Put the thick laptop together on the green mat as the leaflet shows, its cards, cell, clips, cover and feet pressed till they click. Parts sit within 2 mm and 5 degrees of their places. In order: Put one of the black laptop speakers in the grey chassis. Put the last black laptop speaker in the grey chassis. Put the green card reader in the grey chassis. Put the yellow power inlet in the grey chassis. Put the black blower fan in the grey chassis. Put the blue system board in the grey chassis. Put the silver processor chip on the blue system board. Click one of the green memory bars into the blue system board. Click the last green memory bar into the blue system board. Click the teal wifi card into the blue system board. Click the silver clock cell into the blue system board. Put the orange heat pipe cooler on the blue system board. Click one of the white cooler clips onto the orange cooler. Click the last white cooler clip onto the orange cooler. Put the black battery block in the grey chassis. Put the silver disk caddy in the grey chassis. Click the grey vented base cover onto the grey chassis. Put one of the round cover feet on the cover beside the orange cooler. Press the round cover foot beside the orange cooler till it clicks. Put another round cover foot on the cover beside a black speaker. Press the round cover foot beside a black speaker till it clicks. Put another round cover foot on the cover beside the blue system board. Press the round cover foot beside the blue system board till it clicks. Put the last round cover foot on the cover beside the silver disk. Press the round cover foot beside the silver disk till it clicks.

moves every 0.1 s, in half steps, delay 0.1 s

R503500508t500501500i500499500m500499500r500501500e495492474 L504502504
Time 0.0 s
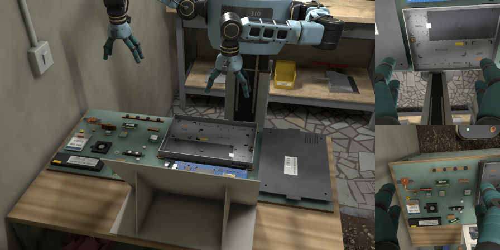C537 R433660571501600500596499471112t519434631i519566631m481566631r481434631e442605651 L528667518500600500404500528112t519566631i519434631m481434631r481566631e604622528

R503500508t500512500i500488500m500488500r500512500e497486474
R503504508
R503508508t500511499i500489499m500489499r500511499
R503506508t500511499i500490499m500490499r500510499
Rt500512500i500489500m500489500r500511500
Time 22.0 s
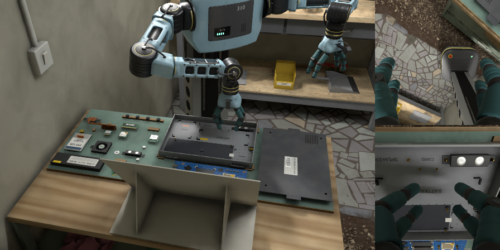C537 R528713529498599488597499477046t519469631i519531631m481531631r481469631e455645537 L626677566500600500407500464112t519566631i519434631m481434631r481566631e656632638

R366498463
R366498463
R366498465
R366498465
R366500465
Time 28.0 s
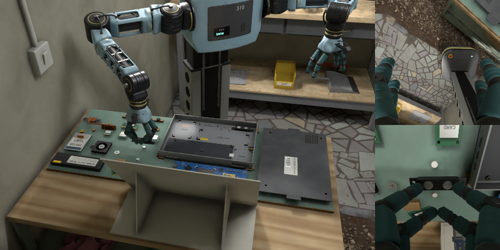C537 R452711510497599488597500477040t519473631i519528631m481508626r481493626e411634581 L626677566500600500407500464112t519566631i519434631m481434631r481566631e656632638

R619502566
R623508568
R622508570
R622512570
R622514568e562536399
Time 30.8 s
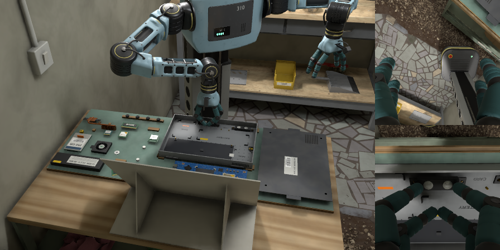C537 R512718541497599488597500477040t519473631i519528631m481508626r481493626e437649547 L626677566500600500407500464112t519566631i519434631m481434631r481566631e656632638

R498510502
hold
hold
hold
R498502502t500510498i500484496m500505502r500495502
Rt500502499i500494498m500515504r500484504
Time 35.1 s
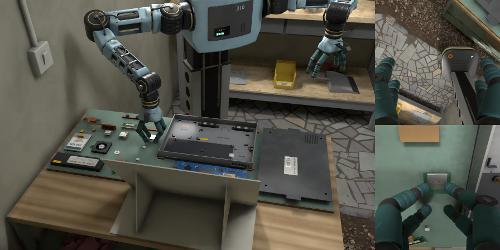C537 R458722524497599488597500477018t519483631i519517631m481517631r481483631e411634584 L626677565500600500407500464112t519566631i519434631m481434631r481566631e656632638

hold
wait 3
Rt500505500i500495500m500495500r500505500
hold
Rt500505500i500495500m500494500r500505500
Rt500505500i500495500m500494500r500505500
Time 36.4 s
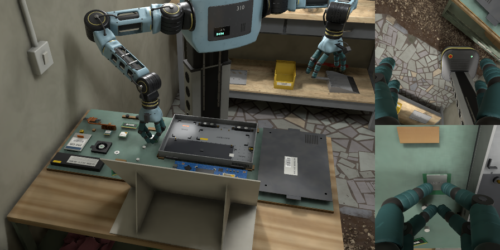C537 R458722524497599488597500477010t518486631i519513631m481506632r481492632e411634584 L626677565500600500407500464112t519566631i519434631m481434631r481566631e656632638

Rt500515494i500480491m500483490r500517490
Ri500479490m500483490r500517490
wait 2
R498490502
R500474502
R511450505
R527438507
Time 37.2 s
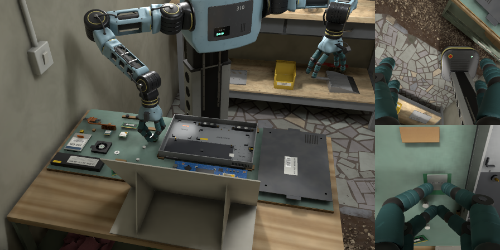C537 R458719524497599488597500477010t518487631i519513631m481505630r481494630e410634584 L626677565500600500407500464112t519566631i519434631m481434631r481566631e656632638

R548444513
R570460517
R597478520
R617492524
R631502527
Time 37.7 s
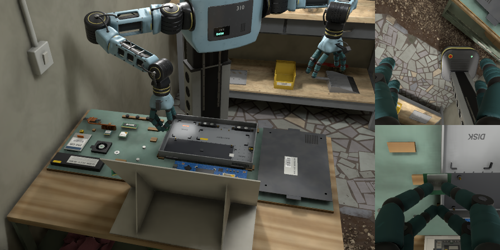C537 R472710527497599488597500477010t518487631i519513631m481505630r481494630e411634581 L626677566500600500407500464112t519566631i519434631m481434631r481566631e656632638

R636506528
R638508528e591540366
R638508528
R638508528
R636508528
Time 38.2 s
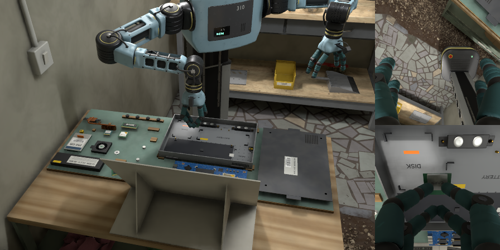C537 R500711532497599488597501477010t518487631i519513631m481505630r481494630e425642557 L626677565500600500407500464112t519566631i519434631m481434631r481566631e656632638

R630506529
R615508526
R589516521
R562524516
R533534511
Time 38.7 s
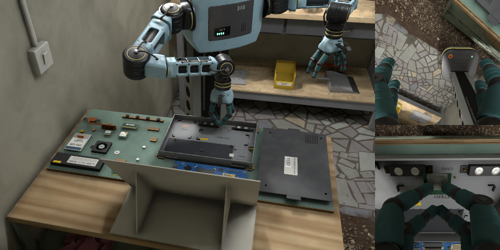C537 R525713537496599488597501477010t518487631i519513631m481505630r481494630e449649540 L626677565500600500407500464112t519566631i519434631m481434631r481566631e656632638

R513538507
R500530504
hold
hold
hold
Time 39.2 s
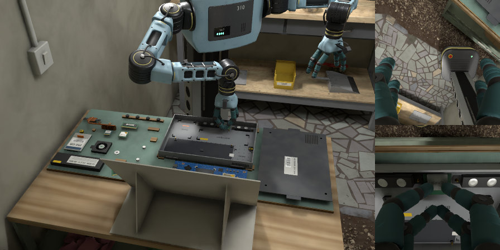C537 R528718537497599488597500477010t518487631i519513632m481505630r481494630e453652539 L626677566500600500407500464112t519566631i519434631m481434631r481566631e656632638

hold
R500506502
R500510502
R500514502
R498514502
R498514502
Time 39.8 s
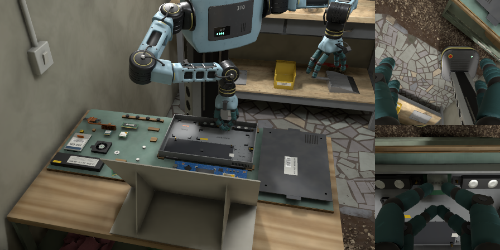C537 R528720537497599488597500477010t518487631i519513632m481505630r481494630e453653539 L626677566500600500407500464112t519566631i519434631m481434631r481566631e656632638

R496514502
hold
hold
hold
R498502502t500513494i500481491m500486492r500514492
Rt500506497i500490495m500496497r500504497e511492493
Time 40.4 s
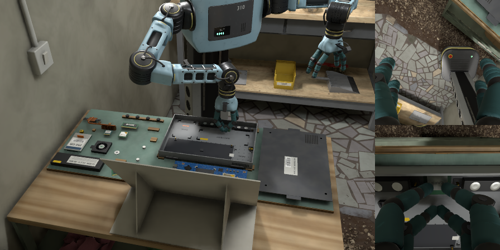C537 R528721537498599488597500477010t519487631i519513631m481505630r481494630e453654539 L626677566500600500407500464112t519566631i519434631m481434631r481566631e656632638

Rt500499499i500500499m500508500r500493500
Rt500496500i500504500m500512501r500489501
Rt500496500i500505500
Rr500494501
Ri500502500
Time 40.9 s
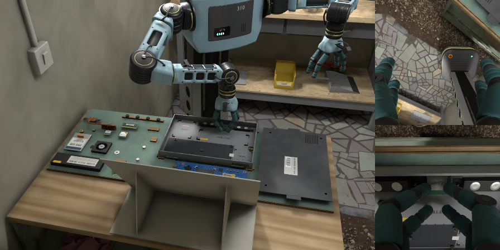C537 R528721537497599488597500477017t519483631i519516631m481515631r481484631e454652539 L626677566500600500407500464112t519566631i519434631m481434631r481566631e656632638

hold
hold
R498486502
R498472502
R498474502
R496486502
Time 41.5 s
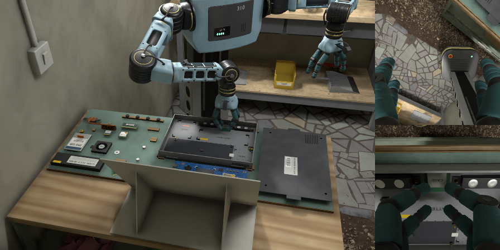C537 R528718537497599488597500477019t519483631i519517631m481517631r481483631e454652539 L626677566500600500407500464112t519566631i519434631m481434631r481566631e656632638

hold
R498500502
hold
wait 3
Rt500493502i500507502m500507502r500493502
Rt500477504i500523504m500523504r500477504
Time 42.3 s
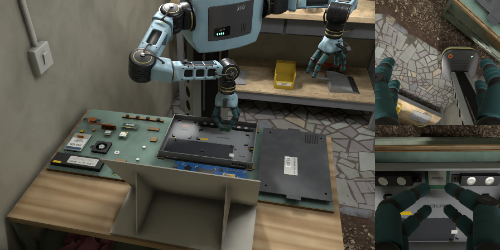C537 R528717537497599488597500477019t519482631i519518631m481517631r481483631e453651538 L626677566500600500407500464112t519566631i519434631m481434631r481566631e656632638

Rt500463502i500538502m500539502r500461502
Rt500463498i500541498m500541498r500459498
Rt500473496m500530496r500470496
hold
hold
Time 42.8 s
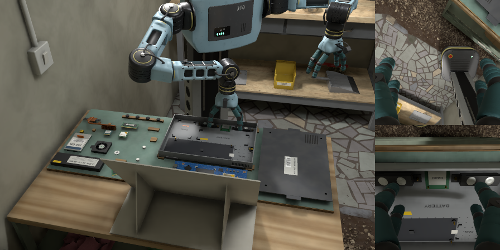C537 R528717537497599488597500477109t518437632i519562632m481562632r481438632e453651538 L626677566500600500407500464112t519566631i519434631m481434631r481566631e656632638

hold
R492494503t500506500i500495500m500495500r500506500
R484488502500502500500t500512500i500489500m500488500r500512500
R468486499500508500500t500512500i500489500r500512500
R450488499500512500500t500511499i500490499m500490499r500511499
R425492498500518500500t500511499i500490499m500490499r500511499
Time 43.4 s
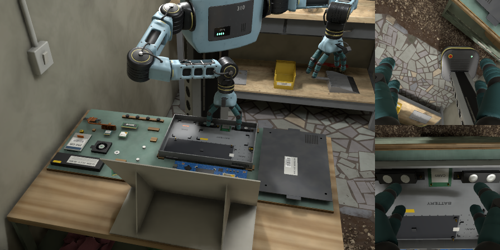C537 R526716537497599488597500476095t518445631i519556632m481556632r481444632e451650539 L626677566500600500407500464112t519566631i519434631m481434631r481566631e656632638

R409494495500522500500t500512493i500490498m500489498r500511495
R399494496500526500500t500514486i500489490m500489491r500513488
R395494495500528502500t500516483i500485485m500486485r500517482
R393496497500528502500t500513487i500484484m500484484r500514485
R393498497500528502500t500509491i500487487m500487487r500511489
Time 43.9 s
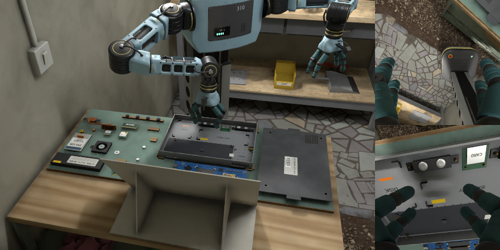C537 R508714536496599488592499461057t519466618i519539624m481539624r481464621e434646549 L626677566500600500407500464112t519566631i519434631m481434631r481566631e656632638

R393500499500528502500t500508495i500491490m500491490r500509493
R393500499500528502500t500509497i500492494m500492494r500508496
R394500501498528502500t500511499i500492497m500492497r500509498
R394500501498528502500t500505500i500490499m500490499r500511499
R394500503500526502500t500505501i500495500r500505500
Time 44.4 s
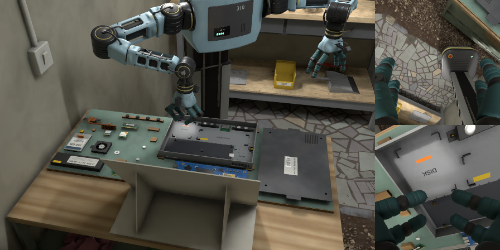C537 R486713535493599490582499443024t519482609i519522609m481523610r481479609e418640566 L626677566500600500407500464112t519566631i519434631m481434631r481566631e656632638

R394502503500526502500t500503500i500495500m500495500r500505500
R394502503500528502500t500501500m500497500r500501500
R394504503500528502500t500502498i500496498m500497498r500504498e482484560
R392504505500528502500t500501500i500497500m500497500r500502500
R392506507500528502500t500502499i500497498m500497498r500503498
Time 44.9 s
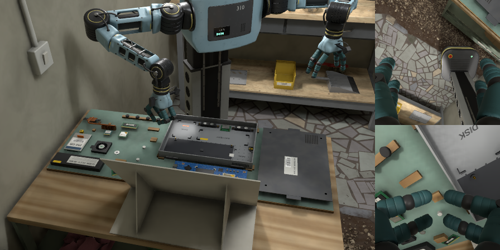C537 R464713535491599491569500428012t519487609i519515609m481515609r481486609e410632586 L626677566500600500407500464112t519566631i519434631m481434631r481566631e656632638

R392508509498528500500t500504497i500494496m500494496r500506496
R394508509498528500500t500500501i500499501m500500501r500500501
R394508509498526502500i500501502m500501502
R394508509500526502500t500498502e500500522
R395510511500528502500
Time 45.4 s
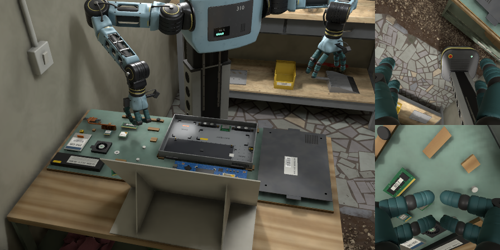C537 R442714536489599493553499415007t519489609i519511608m481511608r481489608e409627601 L626677566500600500407500464112t519566631i519434631m481434631r481566631e656632638

R395512511500528500500
R395512513500528502500
R395514515500526502500
R395514515500526502500
R397514514500526502500e497510492
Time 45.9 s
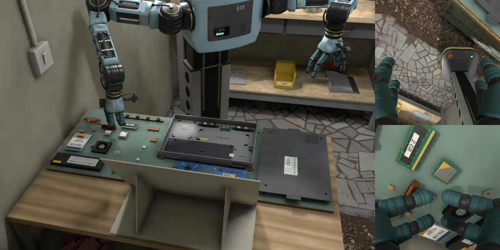C537 R419717537488599495535500406009t519488609i519512609m481512609r481488609e410625608 L626677565500600500407500464112t519566631i519434631m481434631r481566631e656632638

R397514516500528502500
R397516516498528502500
R397518516498528502500
R399518518500526502500
R411516515500522502500
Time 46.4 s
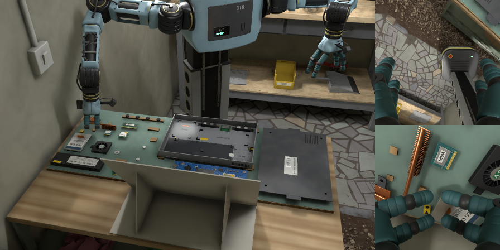C537 R397720540487599498516500401009t519488609i519512609m481512609r481488609e410626610 L626677565500600500407500464112t519566631i519434631m481434631r481566631e656632638

R425514516500520502500
R445510512498514502500
R461506510498510502500
R477504506
hold
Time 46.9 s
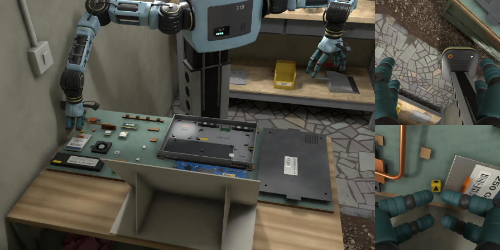C537 R382723543486599500502500400009t519488609i519512609m481512609r481488609e409628608 L625677565500600500407500464112t519566631i519434631m481434631r481566631e656632638

hold
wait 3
R502500504
hold
R502500504
R502500504
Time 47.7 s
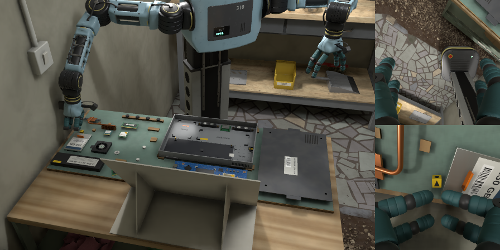C537 R381723543486599500501500400009t519488609i519512609m481512609r481488609e409628608 L626677565500600500407500464112t519566631i519434631m481434631r481566631e656632638

hold
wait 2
R500510502502502498500e498512480
R500520502e498516476
R500524502
R500524502
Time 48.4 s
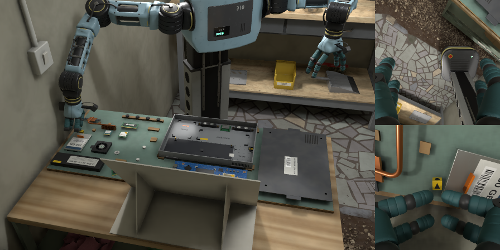C537 R381724543486599500501501400009t519488609i519512609m481512609r481488609e409629607 L626677565500600500407500464112t519566631i519434631m481434631r481566631e656632638

R500520504
R500516504
hold
hold
R500502502
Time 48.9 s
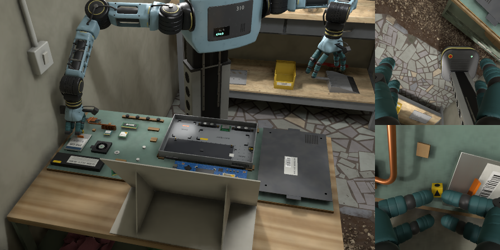C537 R381728543487599501500501400009t519488609i519512609m481512609r481488609e409630605 L626677565500600500407500464112t519566631i519434631m481434631r481566631e656632638

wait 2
Rt500505500i500495500m500495500r500505500
hold
Rt500503500i500498500m500495500r500505500
Rt500499500i500501500m500495500r500505500
Rt500502498i500497498m500498498r500502498
Rt500505497i500493496m500495496r500505496
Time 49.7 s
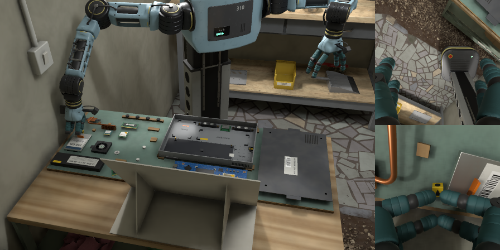C537 R381728543487599500500501400004t519491609i519510609m481507610r481493610e409630605 L626677566500600500407500464112t519566631i519434631m481434631r481566631e656632638

Rt500506497i500491495m500493494r500507494
hold
Rt500506496i500491494
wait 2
R500490502
R502476502
R514466501
R530466499500502500500
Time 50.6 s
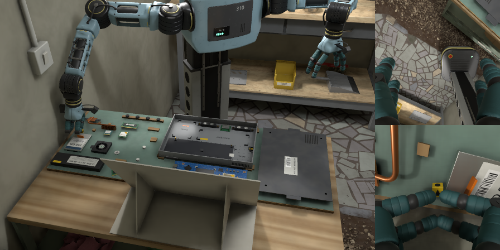C537 R381725543487599501501501400003t519491609i519510609m481506608r481494608e409630606 L625677565500600500407500464112t519566631i519434631m481434631r481566631e656632638

R559474492500504500500
R585484485
R609490481500504500500
R624492477500506500500e497504468
R632492477e496510460
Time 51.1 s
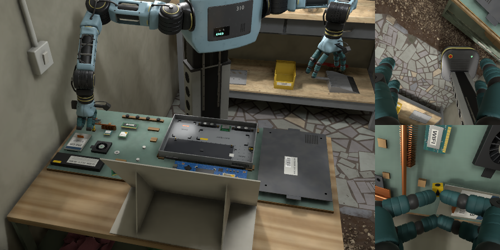C537 R397721540486599501498500400003t519491609i519510609m481506608r481494608e409627608 L626677565500600500407500464112t519566631i519434631m481434631r481566631e656632638

R636492476500506498500e495520450
R636492476500506498500
R636492476500506498500
R636494476500506500500
R636492476500506500500
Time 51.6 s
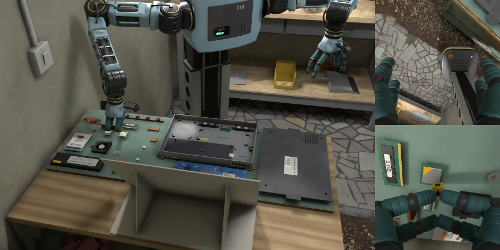C537 R425719534486599501494500400003t519491609i519510609m481506608r481494608e409628601 L626677565500600500407500464112t519566631i519434631m481434631r481566631e656632638

R636492476
R636492476500506498500
R636494478
R636494478500506498500
R636496476500506498500
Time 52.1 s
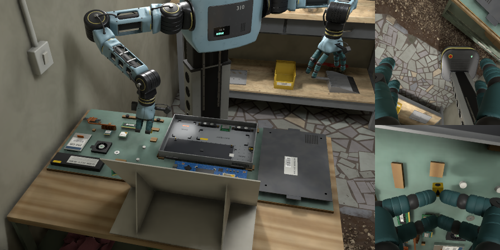C537 R454717528486599502490501401003t519491609i519510609m481506608r481494608e411634583 L626677565500600500407500464112t519566631i519434631m481434631r481566631e656632638

R636498476498506498500
R636500476498506498500
R636500478
R636500478500506500500e601532383
R636500476
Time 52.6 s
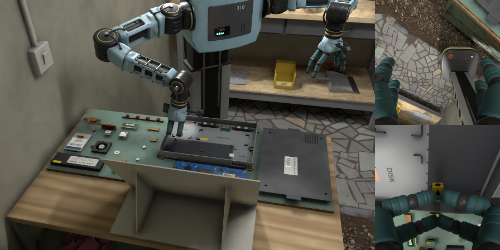C537 R483717523486599502486500401003t519491609i519510609m481506608r481494608e422641560 L626677565500600500407500464112t519566631i519434631m481434631r481566631e656632638

R636500476500506500500
R634500476
R636500478498506498500
R634502476498506498500
R634502476498506498500e642514449
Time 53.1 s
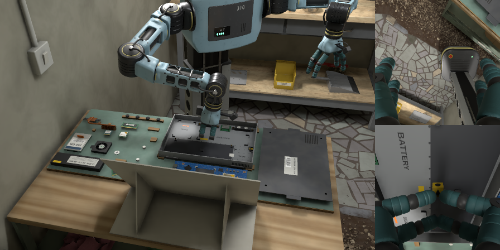C537 R512716517485599503481501402003t519491609i519510609m481506608r481494608e445647542 L626677565500600500407500464112t519566631i519434631m481434631r481566631e656632638

R632502477
R625500479498504498500
R609502483498504498500
R581512488
R554522493498502496500
